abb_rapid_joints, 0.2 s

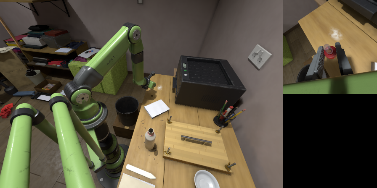R joints -11 56 123 6 -56 -165, 486 125 824, 72 27 -64, 35 -94 0, 28. Camera 43 -410 1390, 38 61 -70, 85 -53 0
MoveAbsJ [-11.1,55.5,122.8,5.5,-56.4,-164.9], vmax, fine, tool0;
g_MoveTo 28.4;

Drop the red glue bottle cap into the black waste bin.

MoveAbsJ [-18.6,55.0,128.7,10.7,-62.3,-164.1], vmax, fine, tool0;
g_MoveTo 0.3;
